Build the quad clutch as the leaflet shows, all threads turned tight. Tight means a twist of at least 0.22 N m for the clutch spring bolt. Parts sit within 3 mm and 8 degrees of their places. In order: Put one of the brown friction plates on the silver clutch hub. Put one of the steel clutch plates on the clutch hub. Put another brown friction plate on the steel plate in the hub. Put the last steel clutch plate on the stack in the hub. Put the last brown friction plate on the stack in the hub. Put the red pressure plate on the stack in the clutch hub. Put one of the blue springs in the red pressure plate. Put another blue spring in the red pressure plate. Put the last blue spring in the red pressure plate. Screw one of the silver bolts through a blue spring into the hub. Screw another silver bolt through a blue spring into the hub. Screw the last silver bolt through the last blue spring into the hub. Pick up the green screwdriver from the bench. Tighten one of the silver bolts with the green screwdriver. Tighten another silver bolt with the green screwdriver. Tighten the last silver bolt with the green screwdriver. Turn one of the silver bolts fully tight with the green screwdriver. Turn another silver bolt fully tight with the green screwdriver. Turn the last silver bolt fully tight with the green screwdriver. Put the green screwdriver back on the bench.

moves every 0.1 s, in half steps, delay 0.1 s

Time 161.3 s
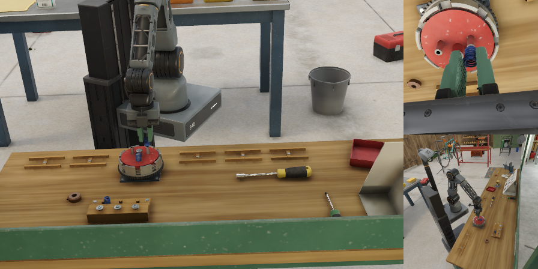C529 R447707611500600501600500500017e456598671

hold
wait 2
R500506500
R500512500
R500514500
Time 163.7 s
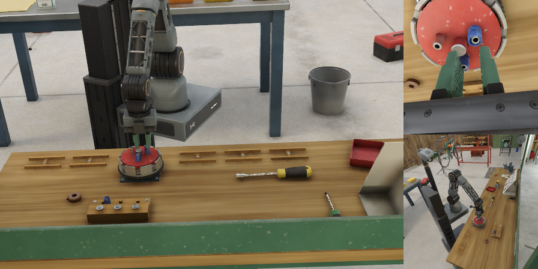C529 R443710603500600501600500500031e454601661

R454500406
R454500403
R453500402
R454500403499500501500
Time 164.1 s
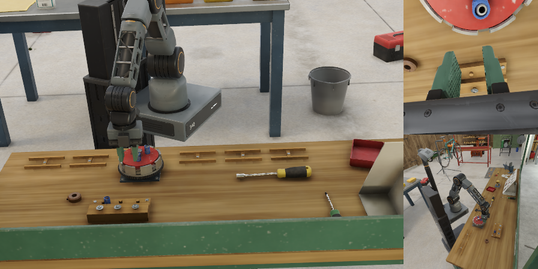C529 R433710583500600501600500500031e448610646

R456500408
R458504413
R466524431497500500500
R477542451
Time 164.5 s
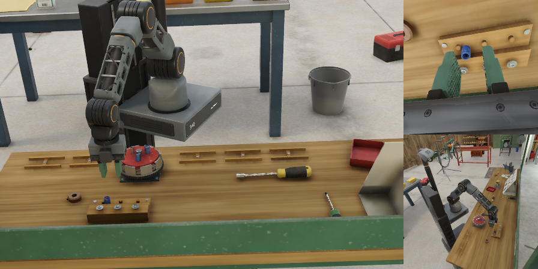C529 R425711566500600501600500500031e444619636

R487544471
R495534488
R499518499
hold
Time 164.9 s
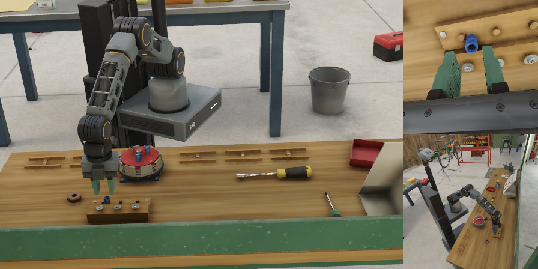C529 R422720559500600500600500500031e442627629

hold
hold
R503512500
R504524502
R504528502
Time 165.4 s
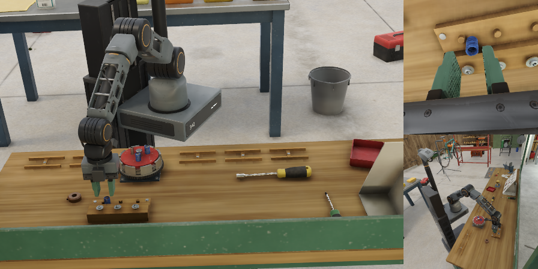C529 R422721559500600500600500500031e442628629

R500522500
R500514500
hold
hold
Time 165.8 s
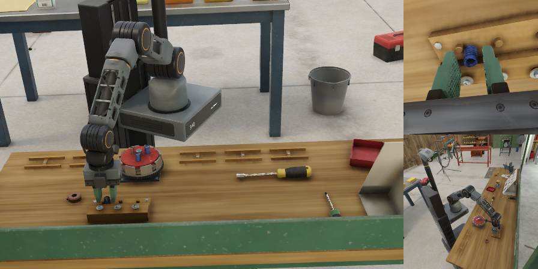C529 R422725559500600500600500500031e441630628

R500500500500500500469
hold
hold
hold
hold
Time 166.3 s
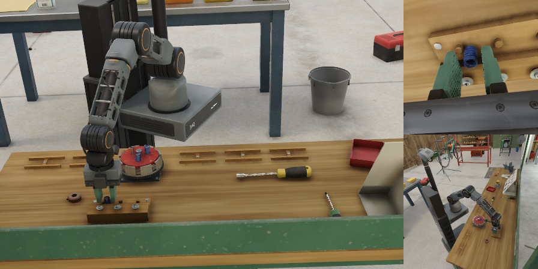C529 R422726559500600500600500500019e441630628

hold
hold
hold
R500482500
R500462503
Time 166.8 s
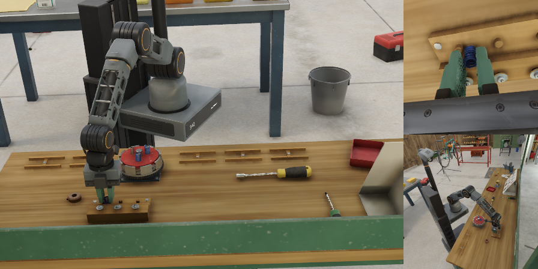C529 R422725559500600500600500500017e442629628

R502438511
R506426524
R511426547
R517438571
